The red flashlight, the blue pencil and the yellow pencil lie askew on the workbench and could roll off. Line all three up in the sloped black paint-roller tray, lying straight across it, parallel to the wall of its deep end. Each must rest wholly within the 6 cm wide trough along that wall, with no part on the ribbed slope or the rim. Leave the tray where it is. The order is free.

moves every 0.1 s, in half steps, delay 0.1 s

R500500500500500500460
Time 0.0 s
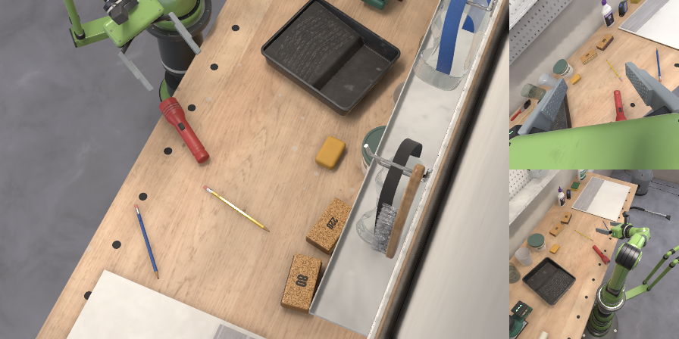C563 R459835471561547437422521441104

R500504497500500500460
R498508493502502501460
R488526480502504504460
R480546462501508508460
R469572440503512513466
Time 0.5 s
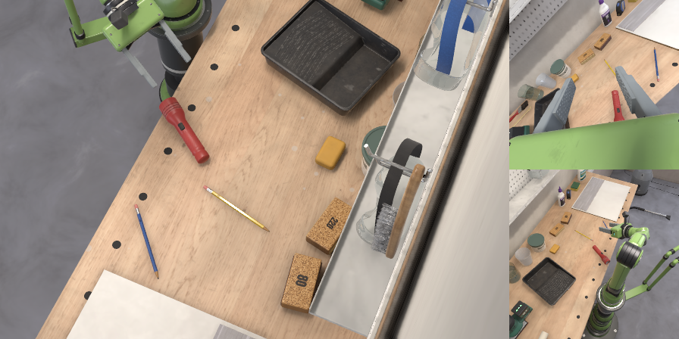C563 R458838469559549436421520442063

R462590427503514515500
R456600419504516517500
R454606415506518518500
R454608415506520518500
R454612415505518519500
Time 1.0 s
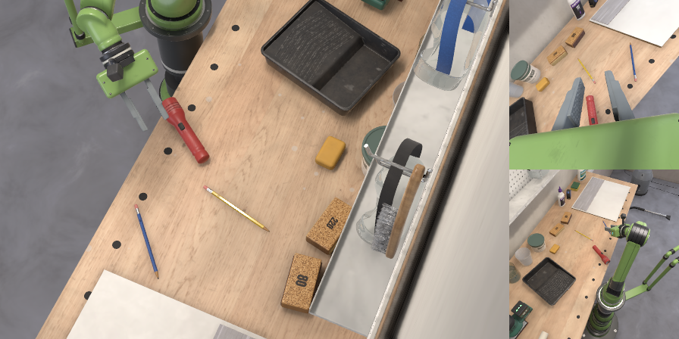C563 R449860450545557431413512453036

R454620417506518518500
R456628422506518518500
R463622435506516515500
R470604452505512512500
R480572470
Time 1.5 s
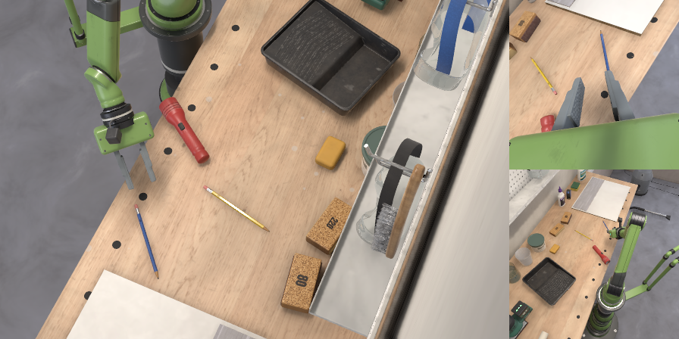C563 R439889432528565430406502465036

R490540484
R497516495
hold
hold
R500502500
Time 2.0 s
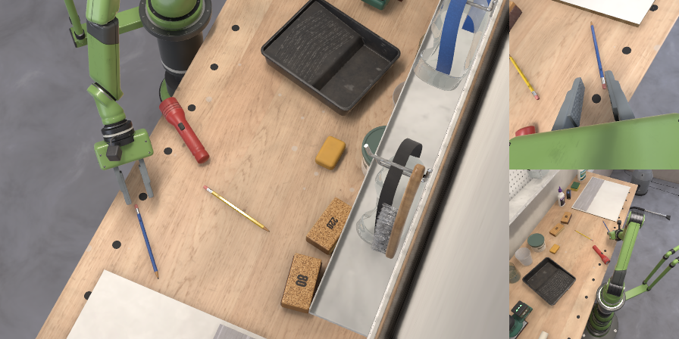C563 R438897429525567430406500467036

R501508493
R502516486
R500524479
R500532479
R501534474500502500500
R503532474500502500491
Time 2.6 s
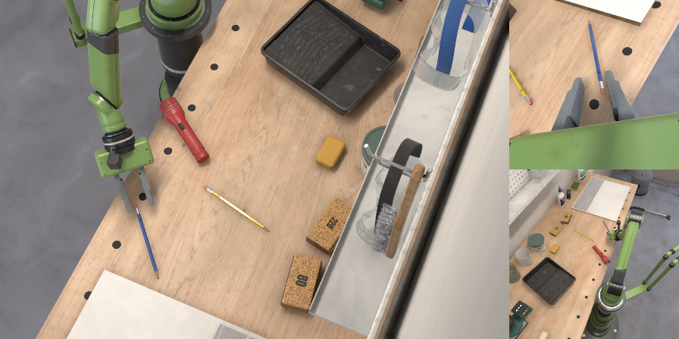C563 R438901426525567430406500467036

R505528475
R505524478500500500483
R507520482
R510520485
R498500499500500500500
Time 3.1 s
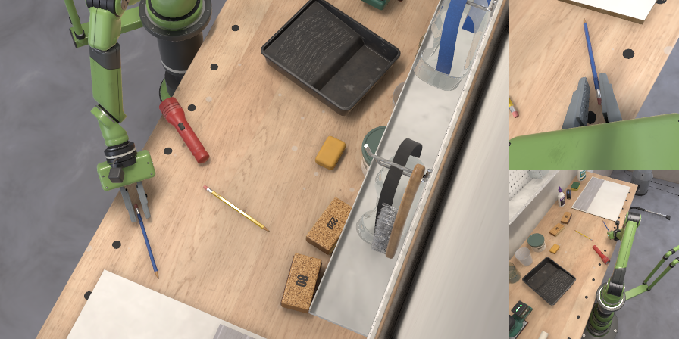C563 R438905422524566429405500468018

hold
hold
hold
hold
R497490510500500500518
R493480520
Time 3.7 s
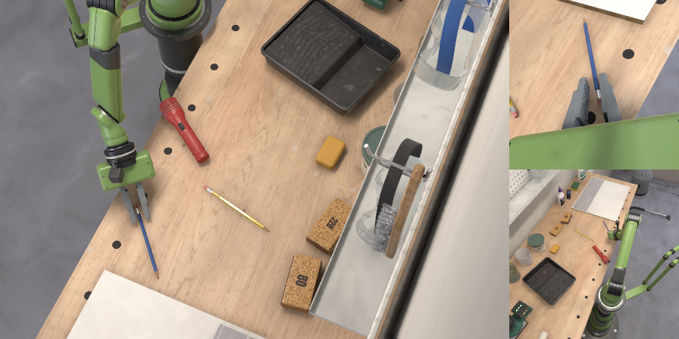C563 R438905422524566429405500468018

R490468531
R490464534
R489464535
R489466532
R491474526
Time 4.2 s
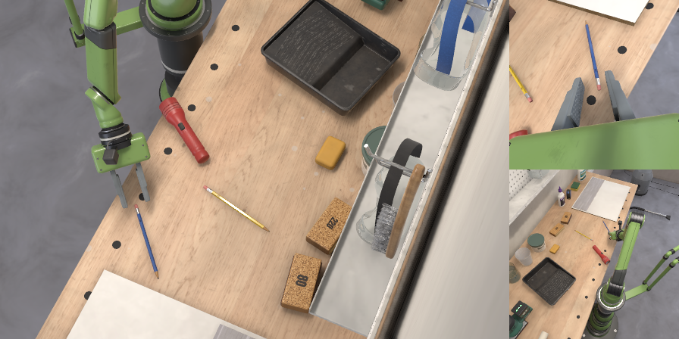C563 R435898429524566429405500468036

R493482518
R496492507
R500496503
hold
hold
hold
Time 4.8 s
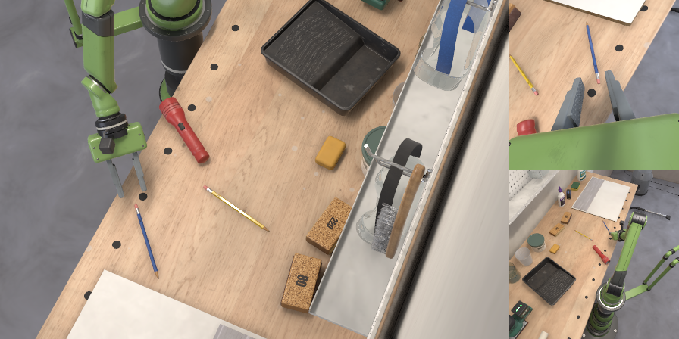C563 R434895432524566429405500468036

R503508490
R508518481
R513528472
R514530468
R515532463500498500500
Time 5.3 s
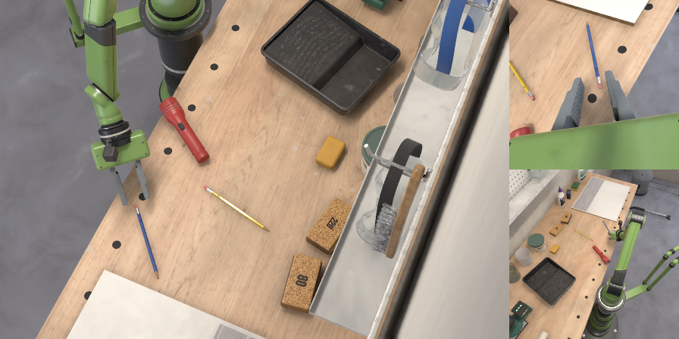C563 R436898428524566429405500468036

R515532463500498500491
R513532466
R512528471500500500482
R508522478
R506514484
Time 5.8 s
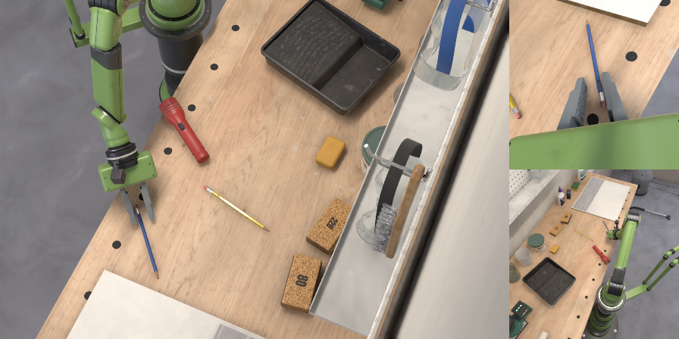C563 R439905420525567430406500467021

R500502497500500500504
R501502498
hold
hold
hold
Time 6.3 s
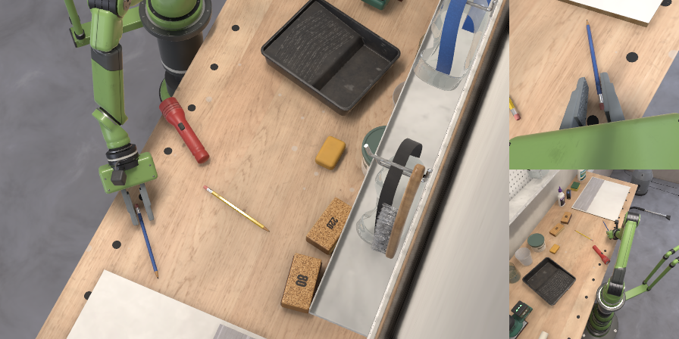C563 R439905420525567430406500467022

R497490510500500500514
R493480520
R488468529
R487464534
R486462535
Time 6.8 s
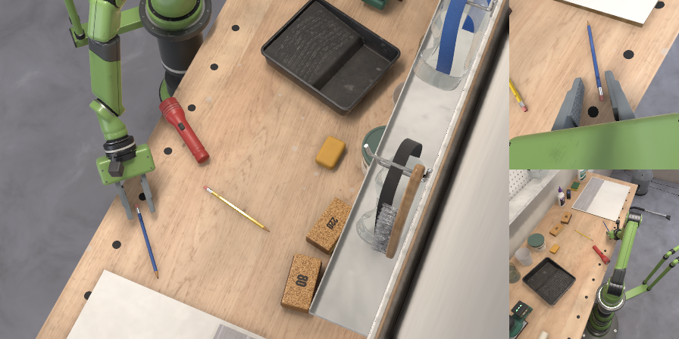C563 R438901424525567430406500467036

R489466532
R492474525
R496482517
R498492509
R497496503
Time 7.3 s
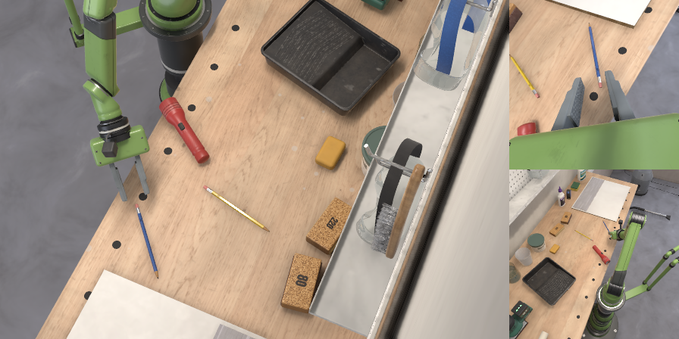C563 R436894431525567430406500467036

hold
hold
R502508491
R504516483
R506526471500502500500
R506530468
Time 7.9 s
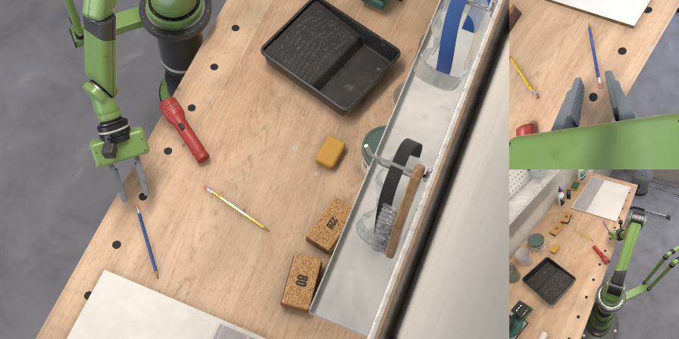C563 R436896429525567430406500467036

R508532465
R507530467500502500491
R509528468
R508524472500500500482
R507520480
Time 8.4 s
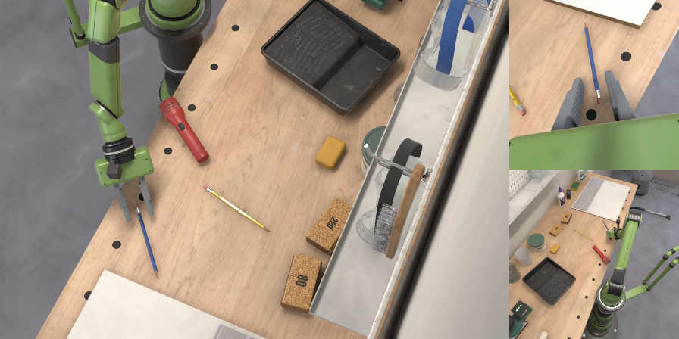C563 R437903421524567429405500469035

R504514485
hold
hold
R503504497
hold
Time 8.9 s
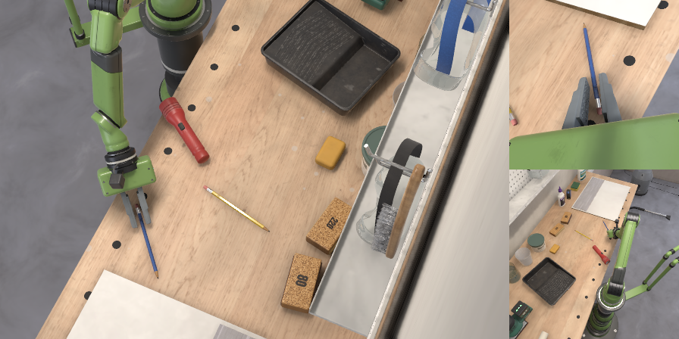C563 R438905418524567429405500468018

hold
R501504498500500500482
hold
hold
hold
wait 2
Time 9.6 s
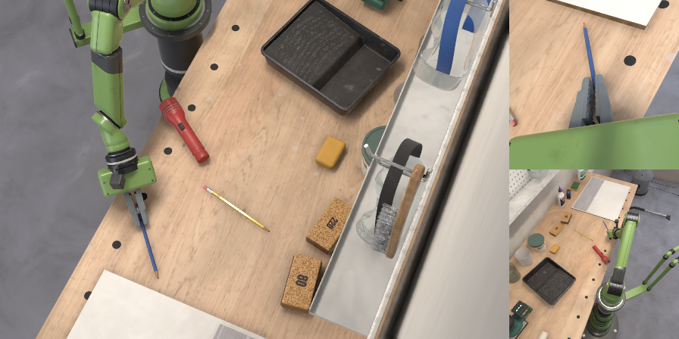C563 R438906418524567429405500468007

hold
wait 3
R500496500
R500486500
R502466501
R506446505500496500500
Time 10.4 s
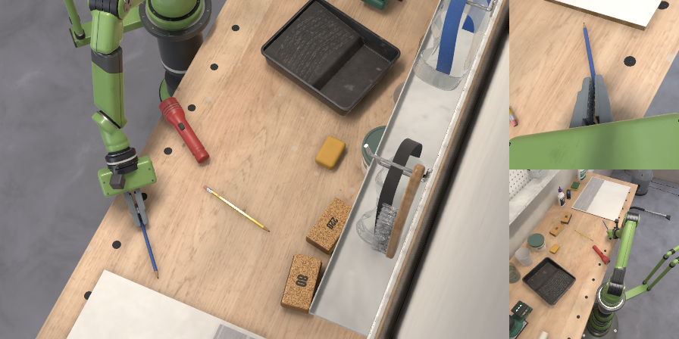C563 R438905418524567429405500468006

R524426515500488500500
R547410529500478500500
R576406546500464500500
R599412562500452500500
R614432572501444498500
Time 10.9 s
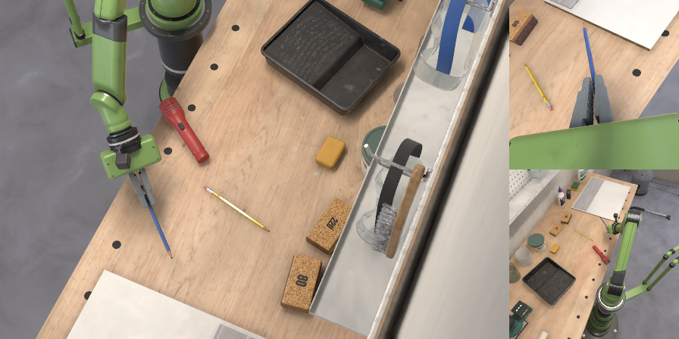C563 R447887423532567433410499456006

R622450579501440498500
R624472583501438498500
R622488584500438497500
R620498585500438497500
R620500585501438498500
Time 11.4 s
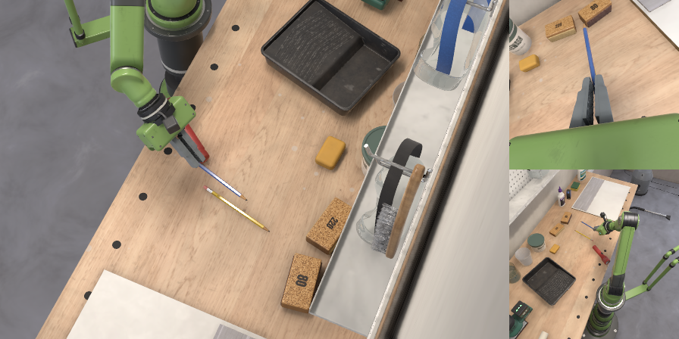C563 R474876442559567455440499420006

R617500585501438498500
R617500585501438498500
R615502586501438498500
R613502587500438500500
R610500587498440499500
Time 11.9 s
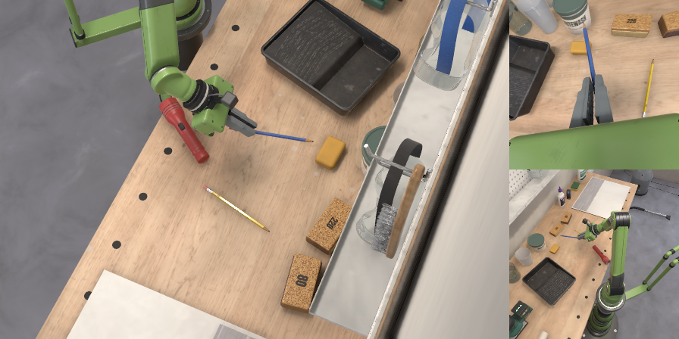C563 R502876462573567489485500401006

R610500587500440497500
R610500587501438498500
R607504584501438498500
R605512583501440498500
R602524583501442498500
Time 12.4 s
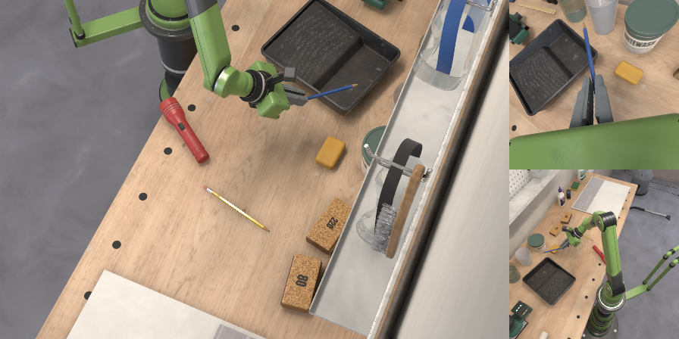C563 R527876482569567526535500406006

R599538581501444498500
R590548573501448498500
R569552555501460498500
R547548537501472498500
R525534521500486497500
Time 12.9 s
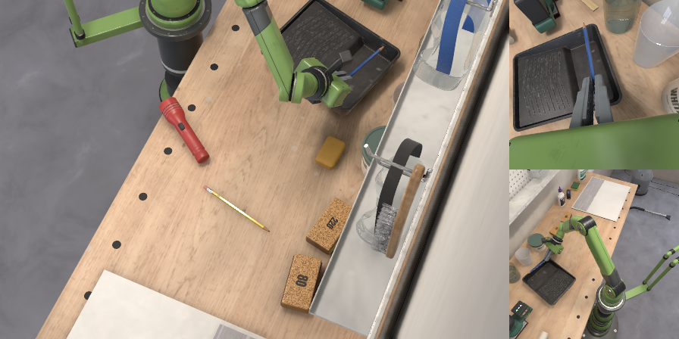C563 R549885500552567553571501430006

R511520509498494499500
hold
hold
hold
R501510498
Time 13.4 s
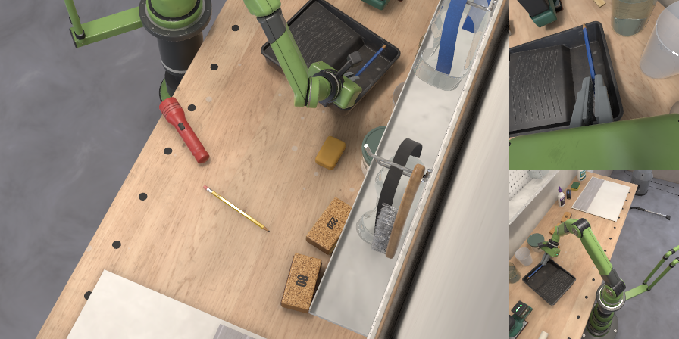C563 R552890503549567556576499435006

R501522498
R504534498
R506538500
R506540500
R506540500501502498500
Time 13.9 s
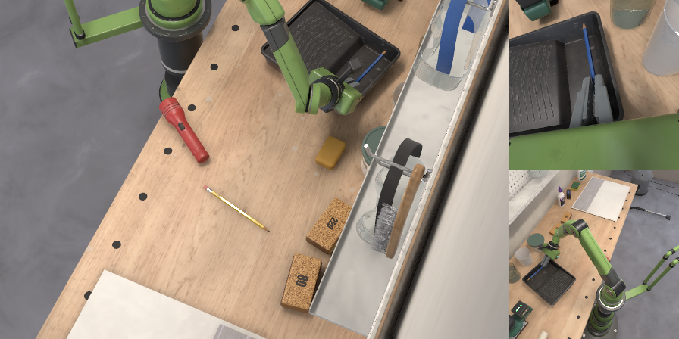C563 R553896502549567556576500435006

R503538500
R500534500
R500524500
R500518500
hold
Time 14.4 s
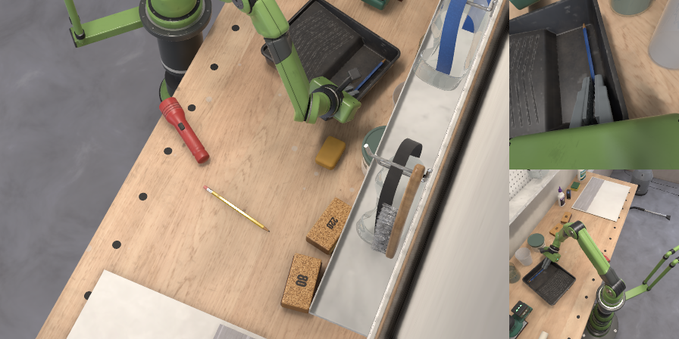C563 R554904502550566556575500434006

R500504500
hold
hold
R500500500502500501510
R500500500502500501506
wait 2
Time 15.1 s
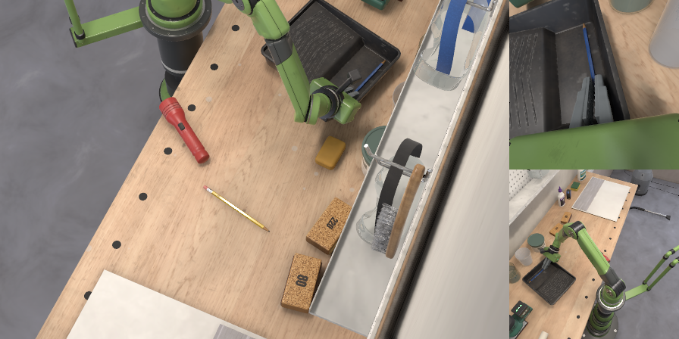C563 R554905502549566556575500434007

hold
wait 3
R500496500
R500486500
R500466500
R500448500
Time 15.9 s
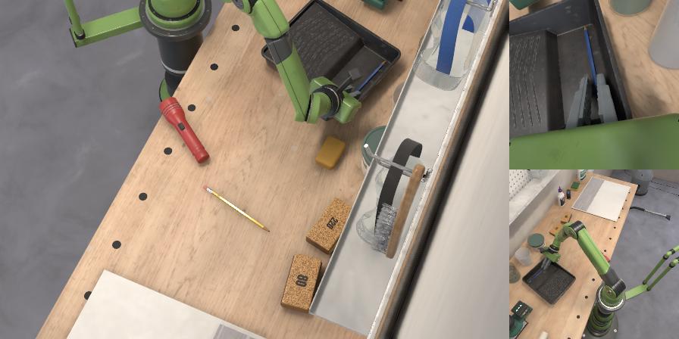C563 R554903502549566557575500434012

R500428497
R497418495500504500500
R484416482500512500500
R467428467500522500524
R448446444501534498500
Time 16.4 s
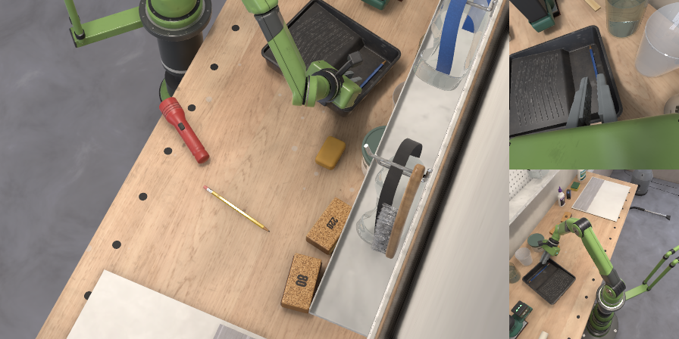C563 R552886500552567554572500431012

R432468425501546498500
R420486412500554500500
R414494407500558500500
R412500403500558500500
R410502401500558500500
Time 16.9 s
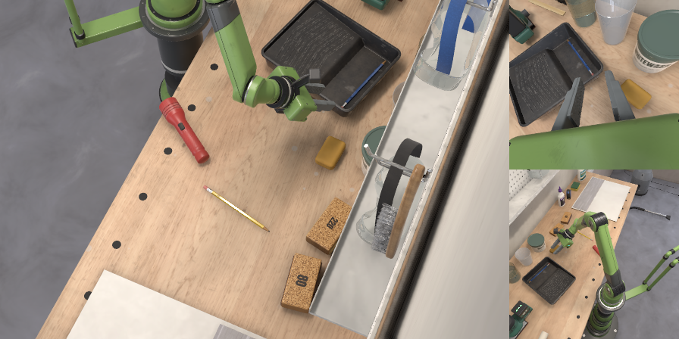C563 R534880481570566529538500408036

R408502402500558500500
R405500402500560500500
R406502403500558500500
R405506402500558500500
R405516402500558500500
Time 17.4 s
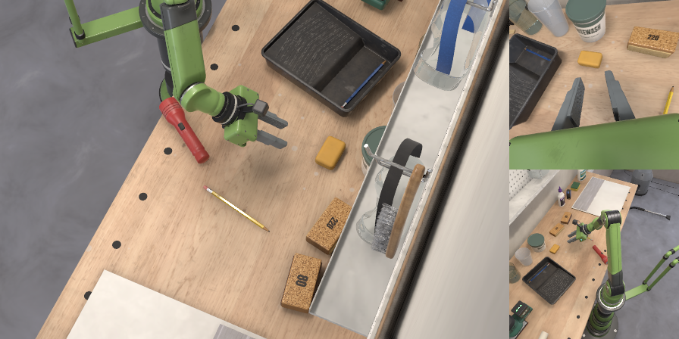C563 R512880457576565493491500400036

R402530402500560500500
R405544408499556502500
R412554415499552502500
R432554435499540502500
R454548456500528500500
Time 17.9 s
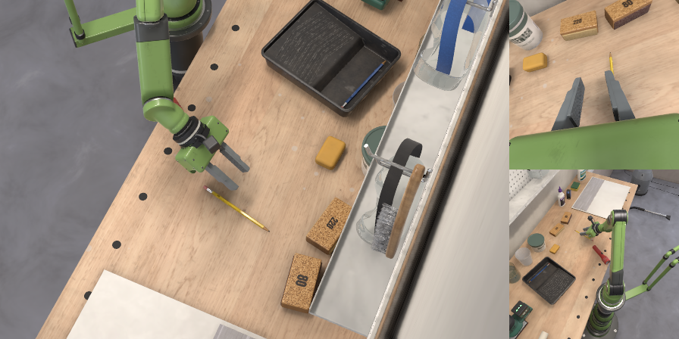C563 R489889436565565460447500415036

R477534478
R491520489499506502500
R500508497
hold
hold
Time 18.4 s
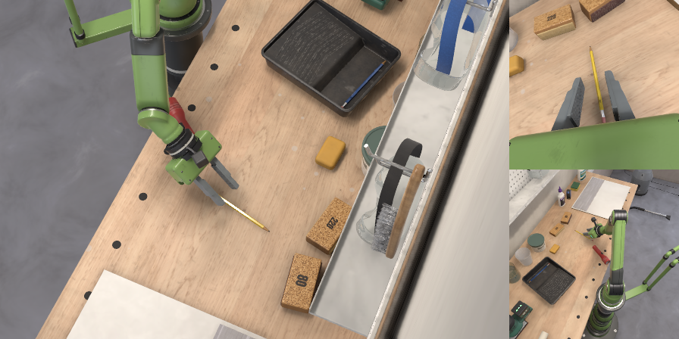C563 R485895431561565454440500420036

hold
R507508495
R513516490
R520524485
R521528484
R524530484
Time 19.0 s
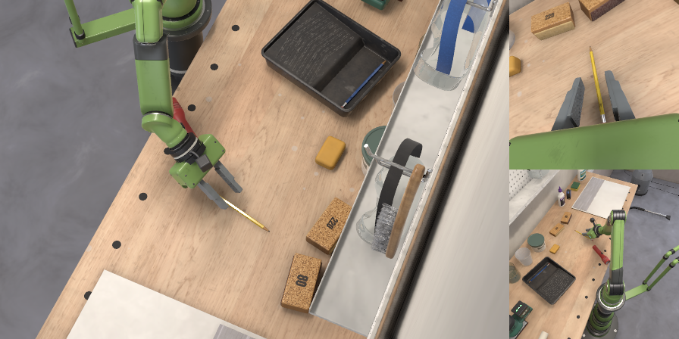C563 R487897430560565454440500420036

R524530484500500500491
R524526484
R521524484500500500482
R516518487
R512512492
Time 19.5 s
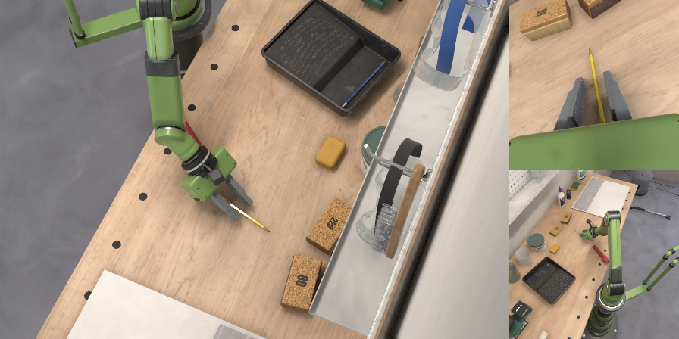C563 R493905425561565454440500420020

hold
R501502498
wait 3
R501502498500500500482
hold
hold
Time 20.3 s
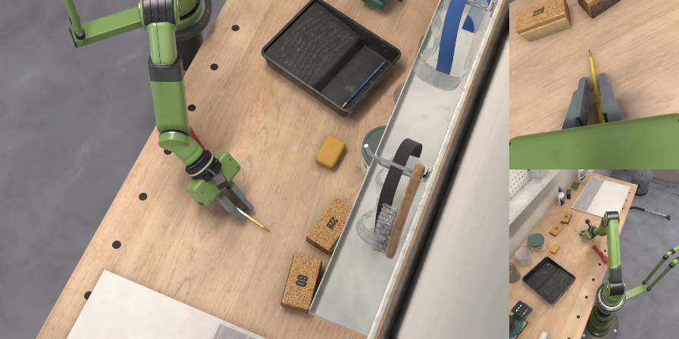C563 R494905425561565454440500420018

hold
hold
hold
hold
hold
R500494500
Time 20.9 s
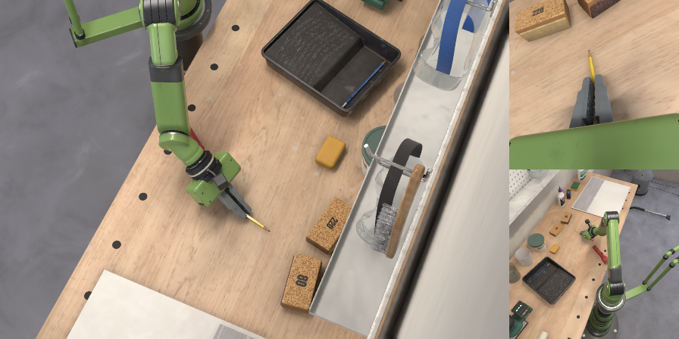C563 R494906425561565454440500420006

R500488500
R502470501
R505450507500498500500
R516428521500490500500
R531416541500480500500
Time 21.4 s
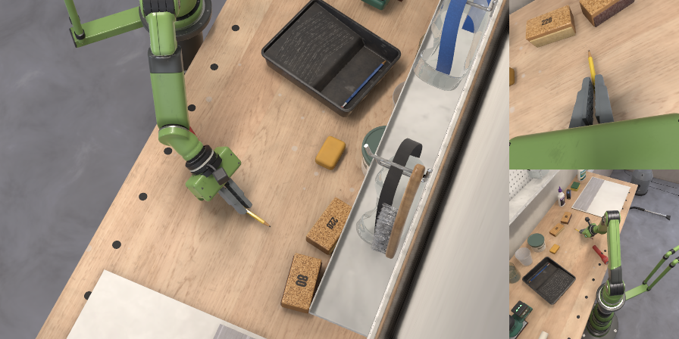C563 R495899425561565455441500420007

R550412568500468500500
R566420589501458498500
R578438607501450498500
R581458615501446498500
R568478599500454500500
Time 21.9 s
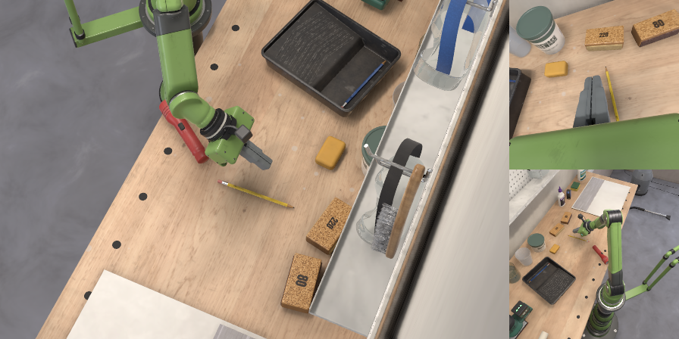C563 R509880444572565475467500405000

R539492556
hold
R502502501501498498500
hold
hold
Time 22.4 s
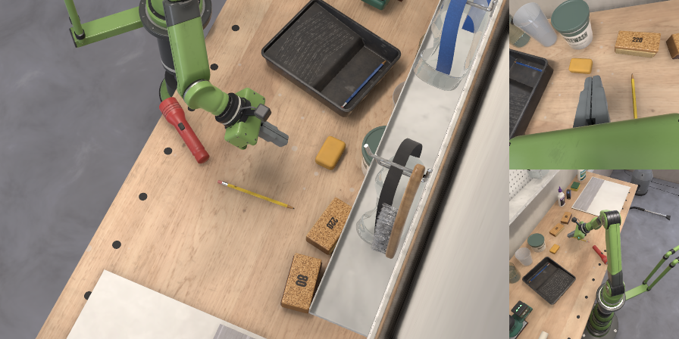C563 R515879454575565487483500401000

hold
R500500500
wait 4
R495502496500502500536
R488508490500504500500
R467520475500510500500
R444532458500516500500
R424548444500522503500
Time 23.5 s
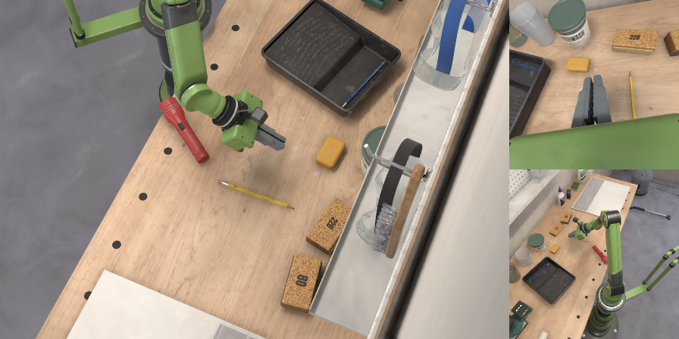C563 R513880452575565485480500402008

R421556442500522503500
R433556449500520503500
R450548463500516500500
R473532480
R488518493
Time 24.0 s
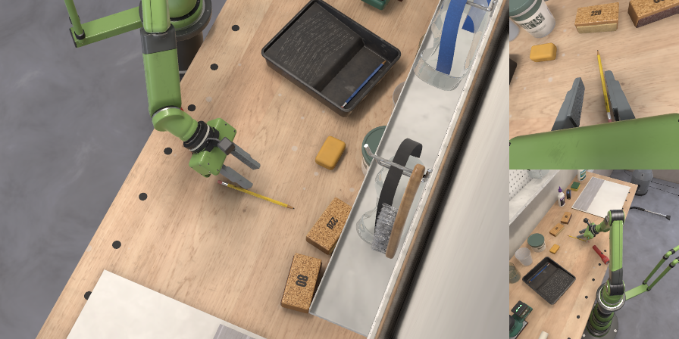C563 R497892440571566473465500406036

R498506499
R500502500
hold
hold
R507508498
R515516494
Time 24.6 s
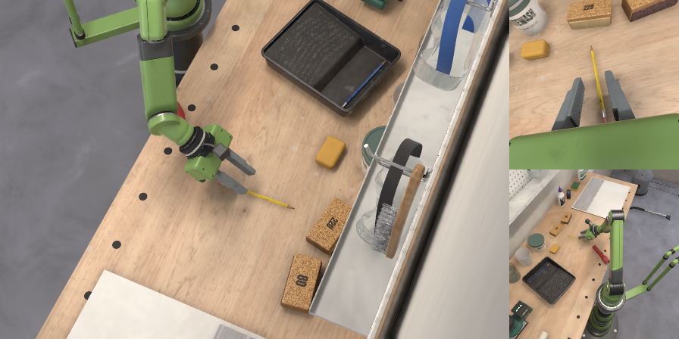C563 R495895439570566472463500407036

R523526491
R525528489
R527532489
R527530489500500500491
R527528489
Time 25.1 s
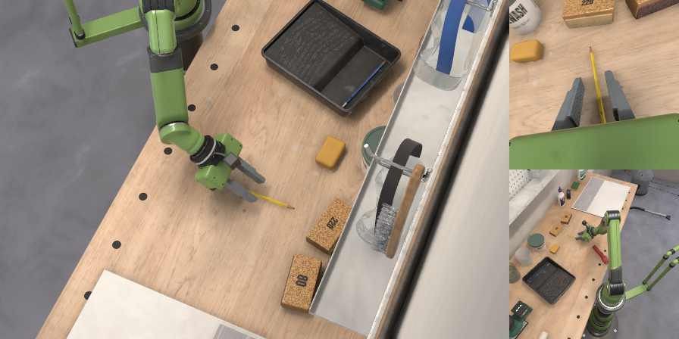C563 R501901437570566473464500407036

R525524489500502500483
R519518493
R512512495
hold
hold
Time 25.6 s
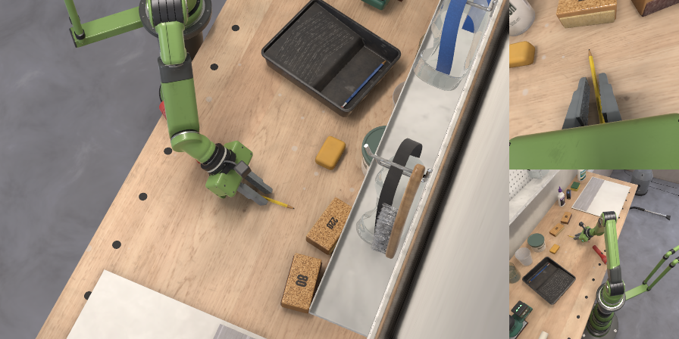C563 R505905435570566472463500407018

hold
R503502500500498500482
hold
hold
hold
hold
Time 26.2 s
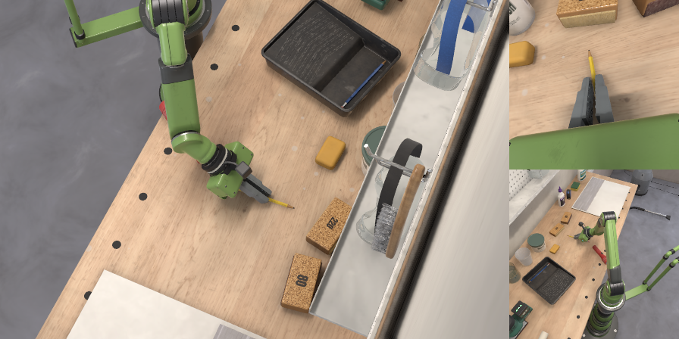C563 R506906435570566473464500407007

hold
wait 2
R500496500
R500488500
R502470501
R503450505500498500500
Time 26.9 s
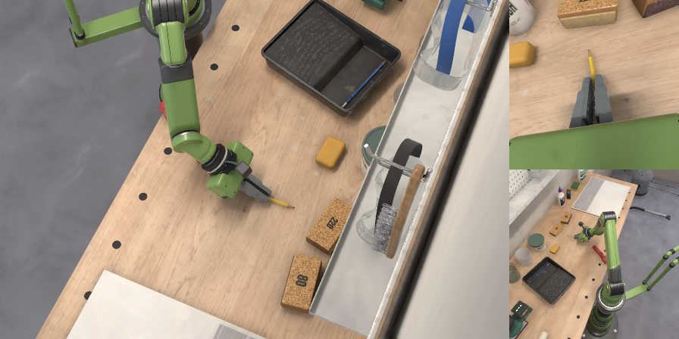C563 R506905435570566473464500407006

R515430520500492500500
R528418542500482500500
R546416570500470500500
R559424591500460500500
R571442609500454500500
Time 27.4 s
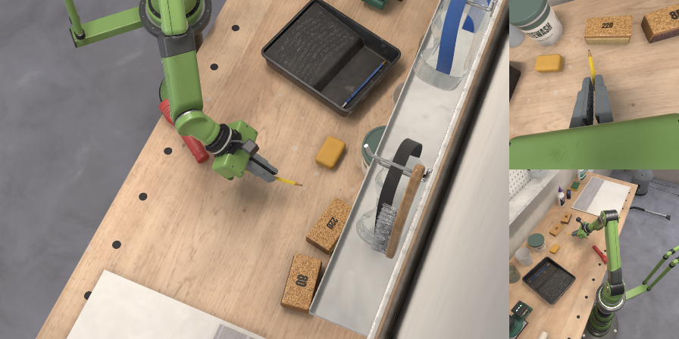C563 R510889442572566480473500404006

R573460616503452500500
R573480619503450500500
R574492620501448498500
R574500620501448498500
R571500617501450498500
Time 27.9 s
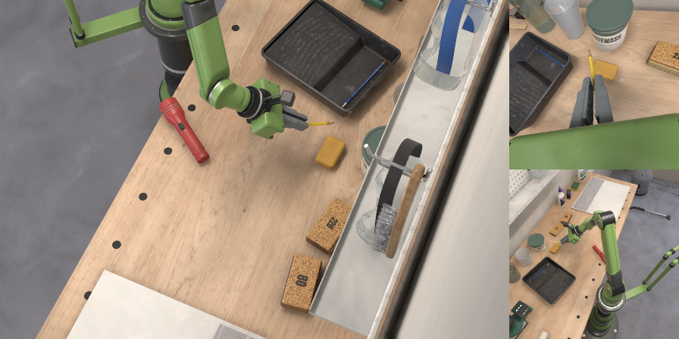C563 R527880469574566509512500401006

R569500617500450500500
R569502617500450500500
R569506617501450498500
R565514615501450498500
R562526610501452498500
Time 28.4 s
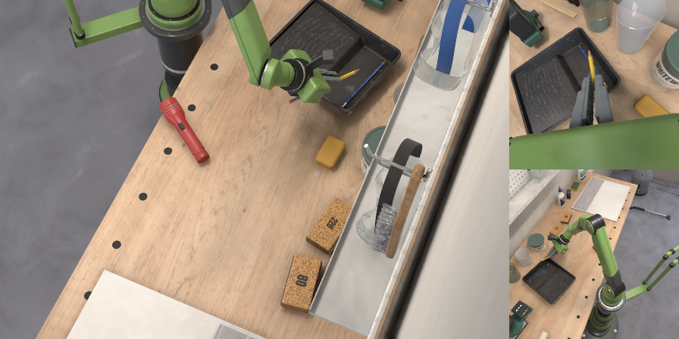C563 R544880497564566538551500414006

R555534596500458500500
R543540573500468500500
R529538550500478500500
R513528524501488498500
R505516509
